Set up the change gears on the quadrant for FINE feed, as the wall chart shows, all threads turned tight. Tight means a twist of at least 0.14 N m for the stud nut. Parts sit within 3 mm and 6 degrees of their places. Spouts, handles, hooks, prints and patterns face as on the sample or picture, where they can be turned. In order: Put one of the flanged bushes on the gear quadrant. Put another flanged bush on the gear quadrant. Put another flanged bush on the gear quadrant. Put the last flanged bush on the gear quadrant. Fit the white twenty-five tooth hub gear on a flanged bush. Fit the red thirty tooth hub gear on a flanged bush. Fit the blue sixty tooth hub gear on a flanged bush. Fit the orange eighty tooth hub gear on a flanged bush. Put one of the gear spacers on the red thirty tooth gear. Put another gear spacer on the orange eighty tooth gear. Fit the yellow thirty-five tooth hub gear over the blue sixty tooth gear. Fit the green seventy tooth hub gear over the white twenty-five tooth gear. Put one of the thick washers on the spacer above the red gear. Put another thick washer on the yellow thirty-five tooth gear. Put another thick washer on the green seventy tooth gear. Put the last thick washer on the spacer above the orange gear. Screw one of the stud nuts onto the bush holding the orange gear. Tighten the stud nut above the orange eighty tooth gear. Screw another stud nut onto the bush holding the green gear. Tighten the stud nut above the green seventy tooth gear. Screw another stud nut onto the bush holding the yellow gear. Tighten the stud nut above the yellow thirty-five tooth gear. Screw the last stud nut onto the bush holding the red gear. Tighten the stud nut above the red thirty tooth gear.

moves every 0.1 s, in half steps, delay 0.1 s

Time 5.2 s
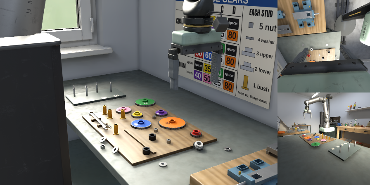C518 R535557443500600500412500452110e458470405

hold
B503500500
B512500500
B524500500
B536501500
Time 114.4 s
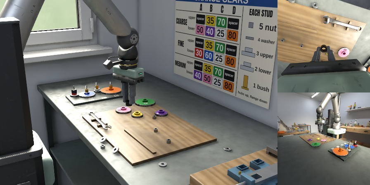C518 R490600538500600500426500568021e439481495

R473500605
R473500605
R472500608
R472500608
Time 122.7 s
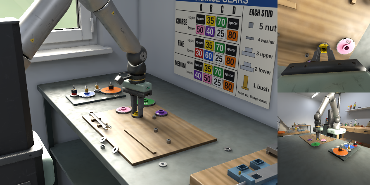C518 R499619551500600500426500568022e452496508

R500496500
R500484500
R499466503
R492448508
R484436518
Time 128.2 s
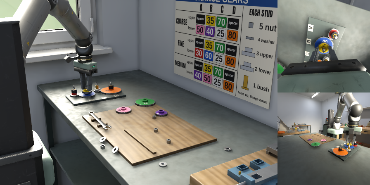C518 R441613611500600500426500568033e422508535

R500496500
R500482500
R504466500
R510454498
R527454491499500498505
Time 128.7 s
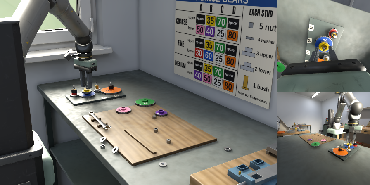C518 R442608611500600500426500568033e422506533

R554466479
R581480470
R597490463
R600496464
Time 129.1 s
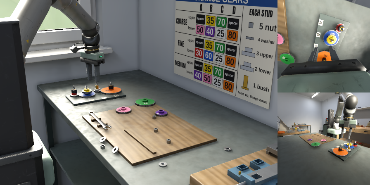C518 R456601606501600500426501568038e428503529

R602500463
R602502463
R602504463
R602508463
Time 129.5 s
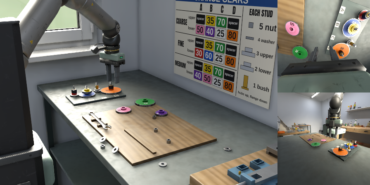C518 R478601598501600500426500568038e439504526

R601512461
R597520463500500500500
R586534468
R566542476
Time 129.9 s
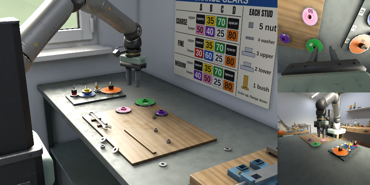C518 R500605590500600500426500568038e451511524

R538538486
R515528496500500500500
R504514500
hold
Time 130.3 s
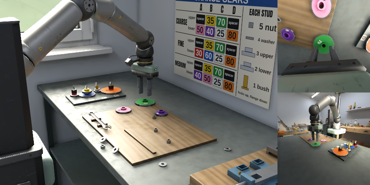C518 R508612587500600500426500567038e455515525

hold
hold
R497512499
R497524499
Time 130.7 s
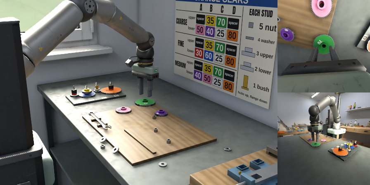C518 R508613587500600500426500567038e455515525

R500528500
R500524500
R500516500
R500510500
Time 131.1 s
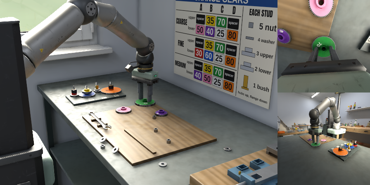C518 R507618587500600500426500567038e455518526

hold
hold
R500500500500500500462
hold
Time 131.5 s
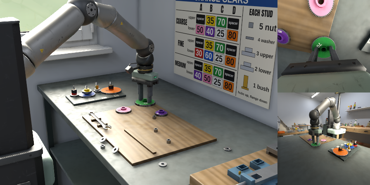C518 R507619587500600500426500567038e455518526

hold
hold
R500496500
R498482501
R497462503
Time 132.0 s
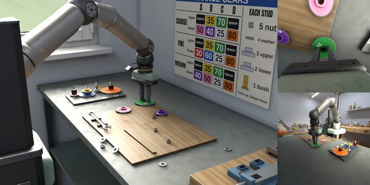C518 R507619587500600500426500567024e455517526

R483440512
R465426524
R439432541
R424452552
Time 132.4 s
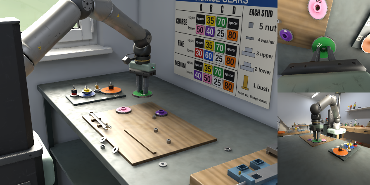C518 R502605591500600500426500568024e449511525

R413474557
R410488558
R410494560
R409498561e463512526
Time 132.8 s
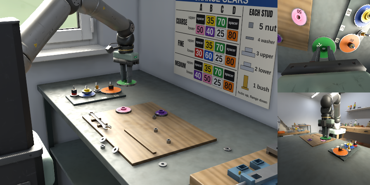C518 R482600603500600500426500567024e439510531

R409500561
R410502558
R413502557
R424504550
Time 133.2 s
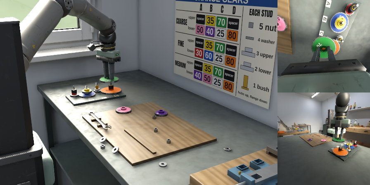C518 R462601617500600500426500567024e430515537

R446508536
R466508523
R485504511
hold
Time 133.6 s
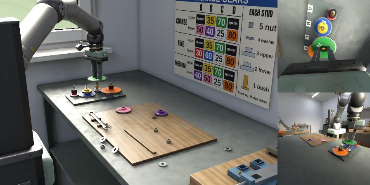C518 R452603624500600500426500568024e426519541

hold
hold
R502500499500496500500
R502504499500492500500
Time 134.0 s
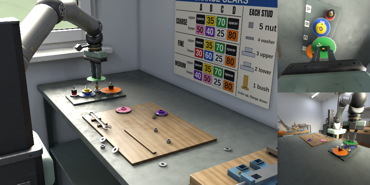C518 R451603624500600500425500567024e426519541

R499506498500492500500
R499508498
R500508500
R500510500
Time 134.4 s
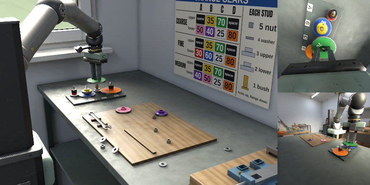C518 R451605624500600500423500564024e427520541

R500508500
R500508500
R500508500
R500510500
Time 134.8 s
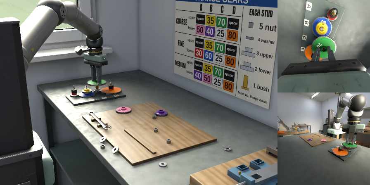C518 R451608624500600500423500564024e427521542

R500510500
R500510500
R499508498
R499508498
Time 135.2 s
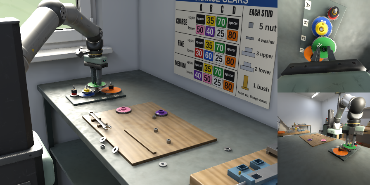C518 R451611624500600500423500564024e427522542

R500508500
R500510500
R500508500
R500510500
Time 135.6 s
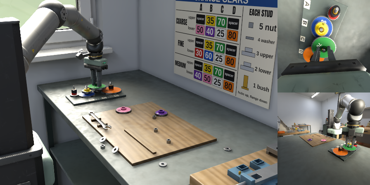C518 R451613624500600500423500564024e427523543

hold
hold
hold
hold
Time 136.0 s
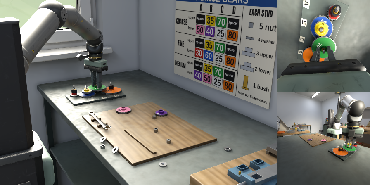C518 R451614624500600500423500564024e427523543

hold
R500502500500500500510
hold
R500500500
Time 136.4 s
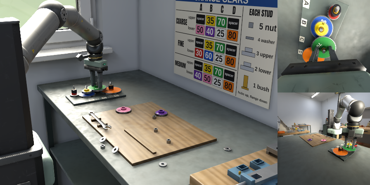C518 R451614624500600500423500564034e427523543

R500488500
R500474500
R501460497
R501452493500502500503
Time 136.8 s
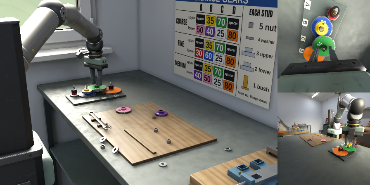C518 R451608624500600500423500564034e427521542

R505456470
R508468442500504500500
R513480418500506500500
R516492404500508500500
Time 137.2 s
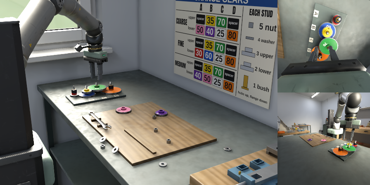C518 R453601612500600500425500566037e426507533

R517498397498508501500
R516498395498508501500
R516498395500508500500
R516500395500510500500
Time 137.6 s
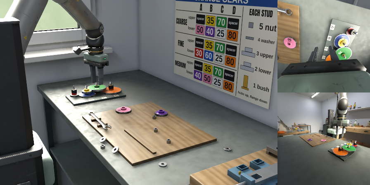C518 R457601589500600501430500571037e426492520

R515500398498510501500
R515500398498508501500e506460443
R517500397498508501500
R517500397498510501500
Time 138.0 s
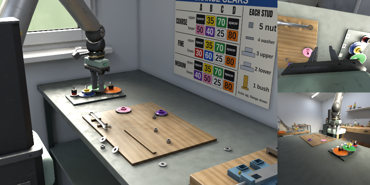C518 R461601566500600500435500576037e426483507

R515500398500510500500
R516500395499508498500
R516500395497508499500
R515500398498510501500
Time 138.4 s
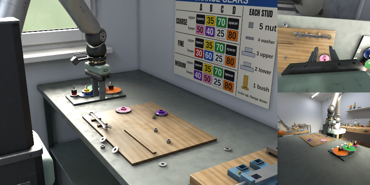C518 R464601543501600500440500580037e425477494

R517502397500510500500
R517504397500508500500
R515508398498508501500
R516514400498508501500
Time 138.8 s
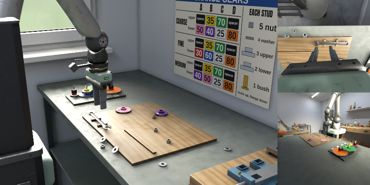C518 R468602520500600500446500584037e424473483

R515526407500508500500
R511536419500508500500
R509538444498506501500
R506534473498504501500
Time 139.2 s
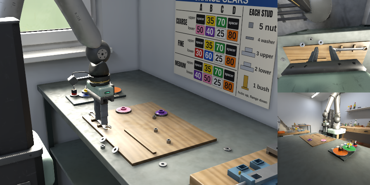C518 R470609503500600500451500587037e428473481

R501522491
hold
R500500500
hold
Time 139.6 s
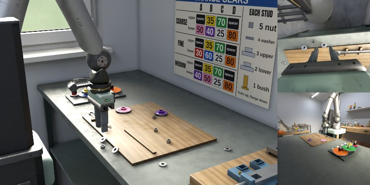C518 R470612501500600500451500587037e430474482

hold
R501508502
R501522502
R501532502
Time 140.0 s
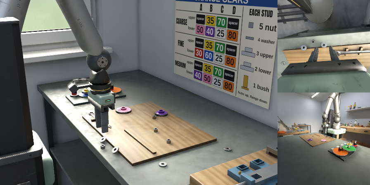C518 R470614502500600500451500587037e432475484

R500538500
R500532500
R500522500
R500514500
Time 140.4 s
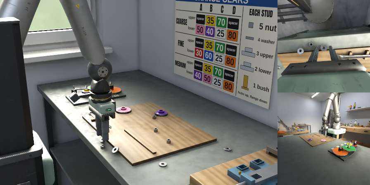C518 R471621502500600500451500587037e438479488

R500510500
hold
hold
R500500500499500498463
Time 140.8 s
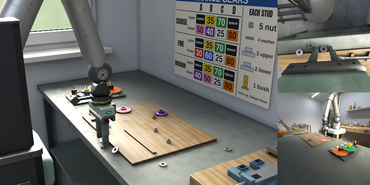C518 R471622502500600500451500587037e440479489

hold
hold
hold
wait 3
R500490500
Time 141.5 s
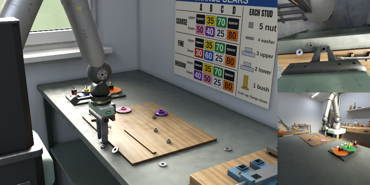C518 R471622502500600499451501587022e439479489

R500472500
R499452503
R497438508
R488438529499500503500
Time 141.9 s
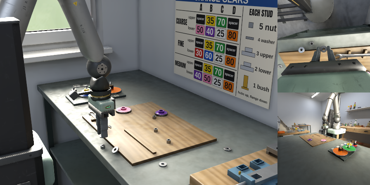C518 R470614502501600499451501587022e430474484

R478446555498500505500e462486483
R470462578495500509500e480496504
R464478589494498511500
R460492595494498511500
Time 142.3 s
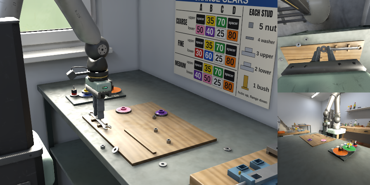C518 R465604515496600497451501587022e425473485

R459496598496500510500
R461498597496500510500
R461500597494498511500
R461500597494498511500
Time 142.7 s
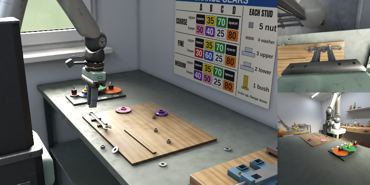C518 R456603537488599492450501587022e426478497

R461500597496500510500
R461500597497500512500
R461500597494498511500
R461500597494498511500
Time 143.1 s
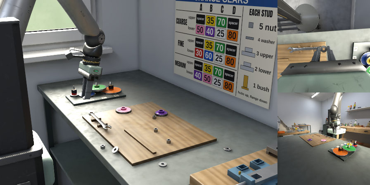C518 R447603559479597487450500586022e427486510

R460500595496498510500
R461500597496500510500
R461500597494500511500
R461502597494498511500
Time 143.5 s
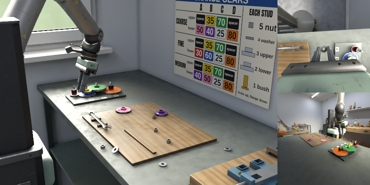C518 R438602581472594482449501586022e427497524

R461502597494498511500
R463504592496500510500
R467506586496500510500
R474506566497500508500
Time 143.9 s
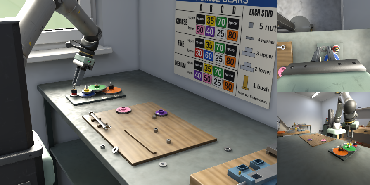C518 R430603601464591477448501585022e427514538

R483510542
R493506520501500502500
R499504507
hold
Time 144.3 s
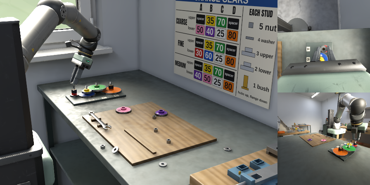C518 R427605610461589476448500585022e427521542

hold
R500500500
R500504500498500496500
R501510502498500494500
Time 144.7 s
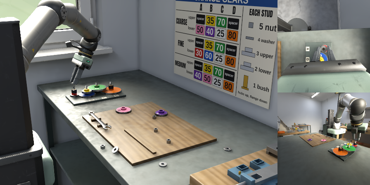C518 R427605610462589476448501585022e427521542

R501512502
R502512499
R501512497
R500512500
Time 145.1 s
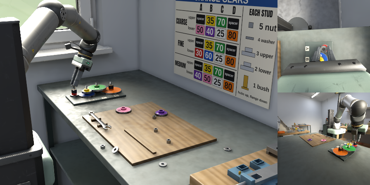C518 R427608610463590475448502585022e426522543

R500510500
R500510500
R500512500
R500512500
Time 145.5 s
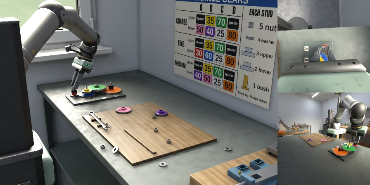C518 R427610610464590475448502585022e427524543

R500506500
hold
hold
R500500500500500500511
hold
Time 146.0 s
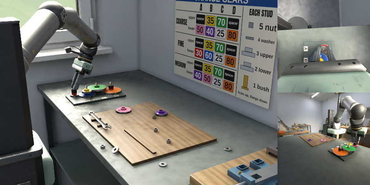C518 R427611610464590475448502585023e427524543

hold
hold
R500492500
R500476500
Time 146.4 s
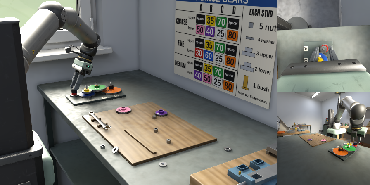C518 R427610610464590475448502585033e427524543

R500464496
R504458490
R514462468501500497504e510452472
R526472439502500495500
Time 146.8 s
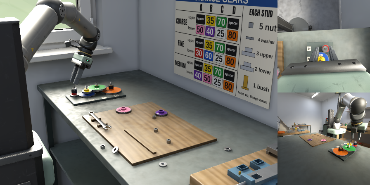C518 R428602606464590476448502585037e427516539

R535484418504500494500
R539494407504500494500
R542500404506500493500
R542500404505502491500
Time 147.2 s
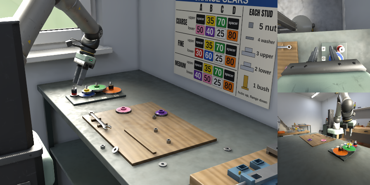C518 R437600587469593480448501585037e428499526

R539500403505502491500
R540500405505500491500
R542500404503500492500
R542500404503500492500
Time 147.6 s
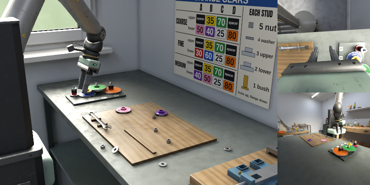C518 R446601565475595484449501586037e428488512

R542500404505502491500
R540500405505502491500
R540500405505500491500
R542500404505500491500
